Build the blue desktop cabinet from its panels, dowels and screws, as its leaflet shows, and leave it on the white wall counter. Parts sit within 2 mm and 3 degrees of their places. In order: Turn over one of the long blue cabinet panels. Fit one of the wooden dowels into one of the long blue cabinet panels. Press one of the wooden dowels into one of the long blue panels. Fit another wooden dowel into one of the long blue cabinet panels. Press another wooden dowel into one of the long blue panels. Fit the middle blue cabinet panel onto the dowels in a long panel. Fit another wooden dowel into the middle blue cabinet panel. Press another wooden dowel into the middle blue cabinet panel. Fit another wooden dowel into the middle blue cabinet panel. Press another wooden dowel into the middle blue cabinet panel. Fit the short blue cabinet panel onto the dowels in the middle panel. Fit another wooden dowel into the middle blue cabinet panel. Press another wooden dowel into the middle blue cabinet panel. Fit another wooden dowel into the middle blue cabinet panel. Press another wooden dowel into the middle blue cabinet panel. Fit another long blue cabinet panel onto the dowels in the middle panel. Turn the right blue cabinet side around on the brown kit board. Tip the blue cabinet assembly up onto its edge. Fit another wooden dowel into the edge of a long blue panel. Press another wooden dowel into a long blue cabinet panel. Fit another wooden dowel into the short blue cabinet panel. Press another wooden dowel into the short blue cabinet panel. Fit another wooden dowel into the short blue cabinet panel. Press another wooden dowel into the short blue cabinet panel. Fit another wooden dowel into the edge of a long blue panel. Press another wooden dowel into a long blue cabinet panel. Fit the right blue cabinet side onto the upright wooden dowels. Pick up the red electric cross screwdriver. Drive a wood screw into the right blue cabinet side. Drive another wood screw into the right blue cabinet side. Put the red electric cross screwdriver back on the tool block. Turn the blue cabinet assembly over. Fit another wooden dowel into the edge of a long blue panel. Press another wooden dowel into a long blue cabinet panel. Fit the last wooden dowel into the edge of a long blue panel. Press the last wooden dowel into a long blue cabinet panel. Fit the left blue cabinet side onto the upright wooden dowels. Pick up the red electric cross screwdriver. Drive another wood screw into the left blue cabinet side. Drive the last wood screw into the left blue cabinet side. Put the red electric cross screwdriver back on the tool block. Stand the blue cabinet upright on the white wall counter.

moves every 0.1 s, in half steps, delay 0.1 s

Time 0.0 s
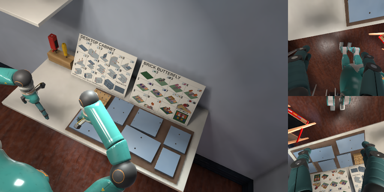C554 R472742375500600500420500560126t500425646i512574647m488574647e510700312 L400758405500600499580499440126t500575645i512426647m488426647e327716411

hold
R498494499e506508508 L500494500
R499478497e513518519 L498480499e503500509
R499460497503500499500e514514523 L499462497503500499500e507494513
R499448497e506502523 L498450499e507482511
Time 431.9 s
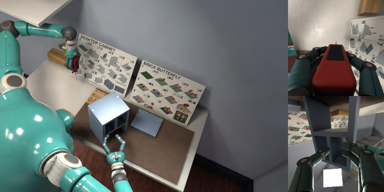C554 R496780384478500598402500478030t500476645i512522646m488523646e522726276 L431765489500600497542503591035t500525644i512473646m488473646e355709489

hold
hold
hold
hold
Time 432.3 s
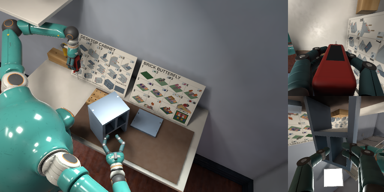C554 R496780383479500598402500479030t500476645i512522646m488523646e519726275 L432765490500600497543503590035t500525644i512473646m488473646e357709492

hold
L480498511
L460498521
L437496533
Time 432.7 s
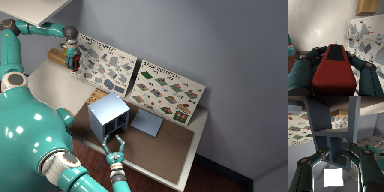C554 R496780383479500598402500479030t500476645i512522646m488523646e519726275 L429766492500600497543503590035t500525644i512473646m488473646e356709491

L424498541500498500500
L417498545
L417498545
L419496546
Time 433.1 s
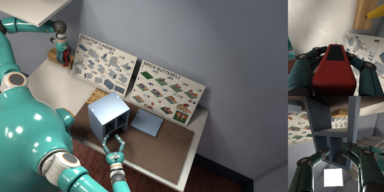C554 R496780383479500598402500479030t500476645i512522646m488523646e519726275 L411766502500600497542503591035t500525644i512473646m488473646e339703482

L419496544500498500500
L419496544
L419498546
L419498546
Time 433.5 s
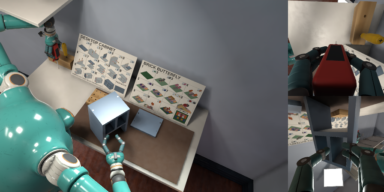C554 R496780383479500598402500479030t500476645i512522646m488523646e519726275 L395765511501600497542503591035t500525644i512473646m488473646e331700476

L421498547500498500500
L434496557
L450496573
L478498583
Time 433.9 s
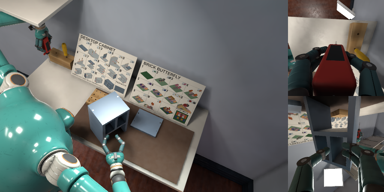C554 R496780383479500598402500479030t500476645i512522646m488523646e519726275 L379765523501600497541502591035t500525644i512473646m488473646e327697471

L500500588
L516500583500500500500
L520498571
L518498556
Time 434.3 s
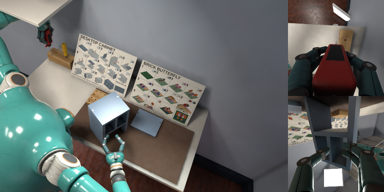C554 R496780384479500598402500479030t500476645i512522646m488523646e519726275 L380765544501600496541503591035t500525644i512473646m488473646e338705483

L514498542
L510498528
L507498517
L504498508t500465483m500530488
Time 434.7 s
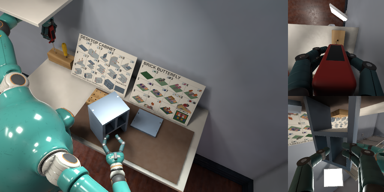C554 R496780383479500598402500479030t500476645i512522646m488523646e519726275 L382765551501600497541503591035t500525644i512473646m488473646e345709487

L501498503
L499496502
hold
hold
hold
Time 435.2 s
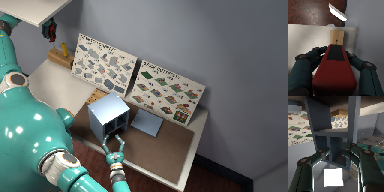C554 R496780383479500598402500479030t500476645i512522646m488523646e519726275 L383765551501600497541502591035t500525644i512473646m488473646e345709488

hold
L502506501e504494499
L503516503
L503526503
L502534501
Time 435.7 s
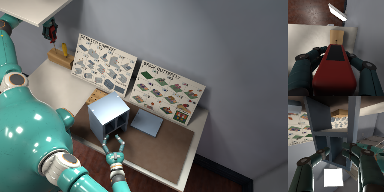C554 R496780383479500598402500479030t500476645i512522646m488523646e519726275 L383768552501600497541502591035t500525644i512473646m488473646e346709488

L502536501
L502534501
L500534500
L501536498
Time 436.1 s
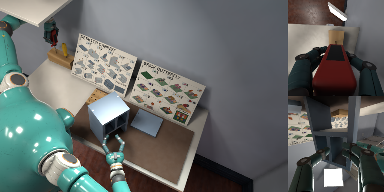C554 R496780383479500598402500479030t500476645i512522646m488523646e519726275 L383776552500600497541502591035t500525644i512473646m488473646e346711488

L500536500
L500534500
L500524500
L500514500
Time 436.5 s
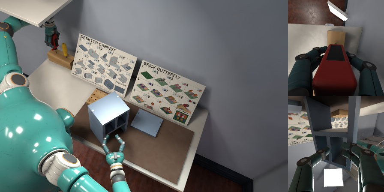C554 R496780383479500598402500479030t500476645i512522646m488523646e519726275 L383784552500600497541502591035t500525644i512473646m488473646e346713489

L500506500
L502504501
L502502501
L500500500
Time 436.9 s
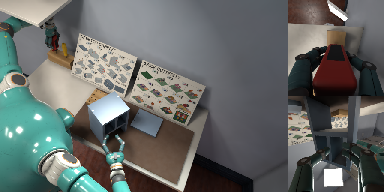C554 R496780383479500598402500479030t500476645i512522646m488523646e519726275 L383786552500600497541503591035t500525644i512473646m488473646e346714489

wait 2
L500500500t500481494i500516496m500516496
Lt500501500i500501500m500501500
Lt500501500i500499500m500499500
Lt500502500i500497500m500498500
Lt500502500i500497500m500497500
Lt500508500i500492500m500492500
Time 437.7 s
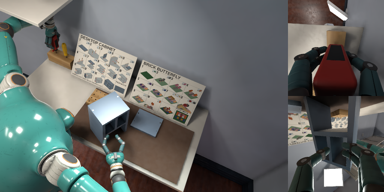C554 R496780383479500598402500479030t500476645i512522646m488523646e519726275 L383786552501600497541502591041t500528645i512470646m488471646e346714489

Lt500510500m500492500
Lt500507500i500495500m500494500
Lm500498500
hold
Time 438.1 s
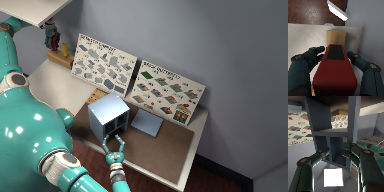C554 R496780383479500598402500479030t500476645i512522646m488523646e519726275 L383786552501600497541502591057t500537645i512464646m488463646e346714489

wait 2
L500494500
L500484500
L500468500
L499448502
L499432502
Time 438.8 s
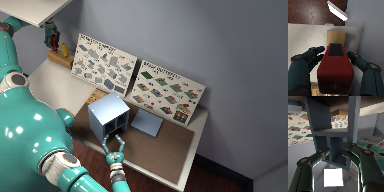C554 R496780383479500598402500479030t500476645i512522646m488523646e519726275 L383783552501600497541502591057t500537645i512464646m488463646e346713489

L497424501
L497430501
L499444502
L512466495
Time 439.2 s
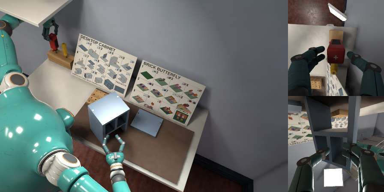C554 R496780383479500598402500479030t500476645i512522646m488523646e519726275 L383767552501600498541502591057t500537645i512464646m488463646e346709488

L533484487
L554496475
L570500463
L560498443
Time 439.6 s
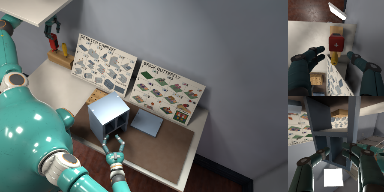C554 R496780383479500598402500479030t500476645i512522646m488523646e519726275 L389763549500600497541502591057t500537645i512464646m488463646e347709489

L528498423
L497500409
L484500403
L486500404
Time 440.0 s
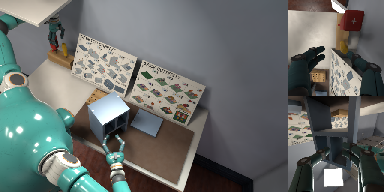C554 R496780383479500598402500479030t500476645i512522646m488523646e519726275 L396763531500600498541502591057t500537645i512464646m488463646e338704482

L496502406500500500500
L518502415
L549500429
L573500439
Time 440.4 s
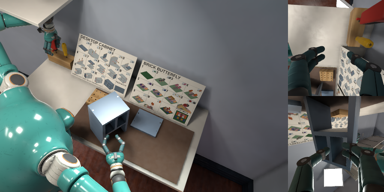C554 R496780383479500598402500479030t500476645i512522646m488523646e519726275 L396763513501600498541501591057t500537645i512464646m488463646e332700476

L582500444
L582500446
L580500443e555516538
L572500449
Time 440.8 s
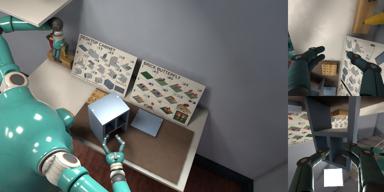C554 R496780383479500598402500479030t500476645i512522646m488523646e519726275 L413763500500600497541502591057t500537645i512464646m488463646e340704483

L559498458
L544502467
L532500478
L519500487
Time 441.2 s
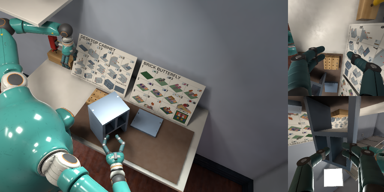C554 R496780383479500598402500479030t500476645i512522646m488523646e519726275 L427762490500600497541503591057t500537645i512464646m488463646e352707490

hold
hold
hold
B500498502
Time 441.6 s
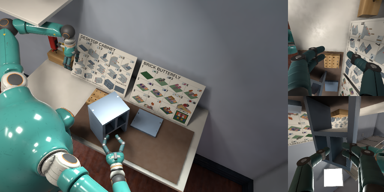C554 R496780383479500598402500479030t500476645i512522646m488523646e519726275 L429762488500600497541503591057t500537645i512464646m488463646e353707490

B499494508
B498489515
B497484523
B497478531
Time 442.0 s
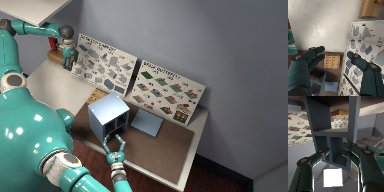C554 R497780384477500597403500477030t500476645i512522646m488523646e522726276 L427763487501600497539503592057t500537645i512464646m488463646e352707487

L503500499 B496474538
B496470543
B496467547
B496465550
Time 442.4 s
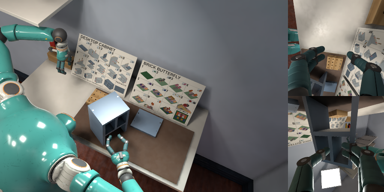C554 R500780384467500594406500467030t500476645i512522646m488523646e537726279 L419763479501600497529503596057t500537645i512464646m488463646e344707471

B495464551
B495464551
B496465550
B496467548
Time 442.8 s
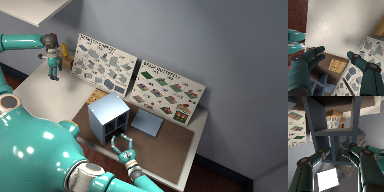C554 R504780384452500588412500452030t500476645i512522646m488523646e557726287 L410762466501600497513503599057t500537645i512464646m488463646e337707446

B496469544
B496473539
B497477533
B497482526
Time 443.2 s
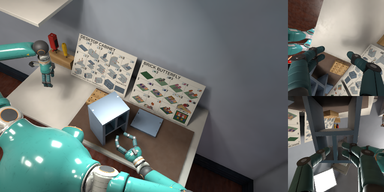C554 R509780386441500581419500441030t500476645i512522646m488523646e573726296 L404762454502600497500503600057t500537645i512464646m488463646e334707425

B498488518
B499494510
hold
hold
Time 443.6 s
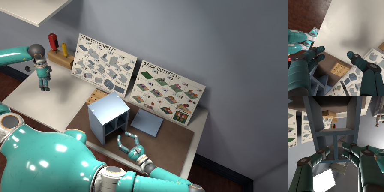C554 R510780386436500577423500436030t500476645i512522646m488523646e580726301 L402762448502600498494502600057t500537645i512464646m488463646e334707415

hold
hold
hold
R493498515 L500494500500512500500
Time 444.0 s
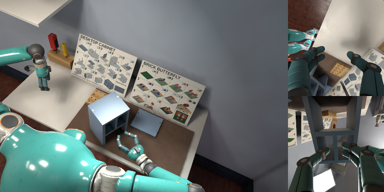C554 R510780387436500577423500436030t500476645i512522646m488523646e580726301 L401762448502600497494503600057t500537645i512464646m488463646e334707415

R486496531 L500486500502526501500
R485496535 L500478500502538501500
R487496527 L500474500501544503500
R492496519 L501478498501542503500
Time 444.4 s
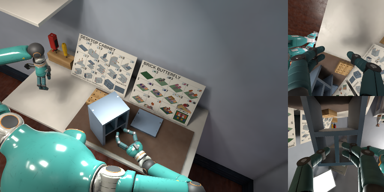C554 R507780392436500577423500436030t500476645i512523646m488523646e581729306 L401759448501600498515501599057t500537645i512464646m488463646e334706415

R495498511502500501500 L501482498502534501500
L500486500502524501500
R499500502 L500492500502516501500t500496500i500504500m500504500
L500496500t500488500i500512500m500512500
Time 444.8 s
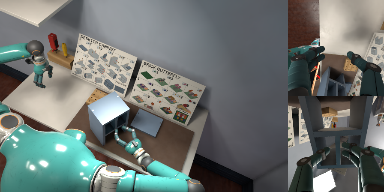C554 R506779394436499577423500436030t500476645i512523646m488523646e581730307 L401755448500600500536500593057t500537645i512464646m488463646e335706416

L500498500500502500500
Lt500489500i500512500m500512500
Lt500489500i500512500m500512500
Li500507500m500508500
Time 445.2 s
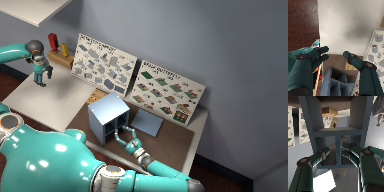C554 R506779395436499577423500436030t500476645i512523646m488523646e581730307 L402755448500600500540500592031t500524645i512476646m488476646e335706416

Lt500492497i500507498m500507498
Lt500498500i500503500m500502500
Lt500494498i500505498m500505498
Lt500482493i500514495m500514495
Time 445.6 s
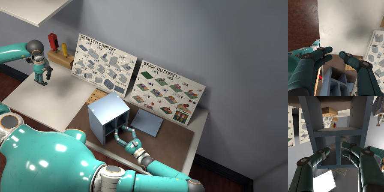C554 R506779394436499577423500436030t500476645i512523646m488523646e581730307 L402755448500600500540500592016t500516644i512484646m488483645e335706416

Lt500501500i500500501m500500501
Lt500492497i500508498m500507498
Lt500509505i500494503m500494503
Lm500496502
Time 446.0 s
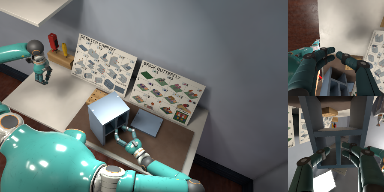C554 R506779394436500577423500436030t500476645i512523646m488523646e581730307 L402755448500600500540500592003t500509642i512490645m488489645e335706416

hold
hold
R487500508
R473500519500502500500
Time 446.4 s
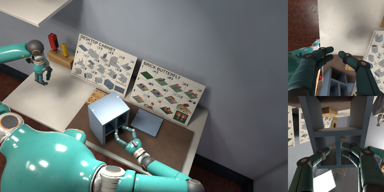C554 R506779394436500577423500436030t500476645i512523646m488523646e581730307 L402755448500600500540500592012t500515645i512486646m488486646e335706416

R463500530
R458500541
R456498547e495538549
R460498548e495534551
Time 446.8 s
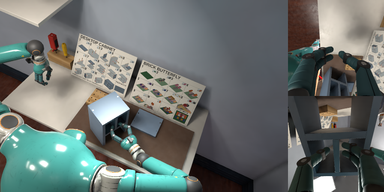C554 R499779401437500577423500437030t500476645i512523646m488523646e581737313 L402755448500600500540500592012t500515645i512486646m488486646e335706416

R466500542e493530544
R473502533
R482498524
R487500515
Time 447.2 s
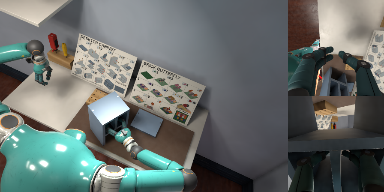C554 R491779410437500577423500437030t500476645i512523646m488523646e579744322 L402755448500600500540500592012t500515645i512486646m488486646e335706416

hold
R499500502
hold
Rt500507500i500492500m500492500
Rt500511500i500488500m500489500
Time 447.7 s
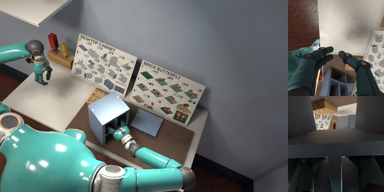C554 R489779412437500577423500437029t500476645i512522646m488523646e578745324 L402755448500600500540500592012t500515645i512486646m488486646e335706416

Rt500511500m500489500
Rt500508497i500493498m500494498
Rt500518491i500485493m500486494
Rt500529482i500476487m500477488
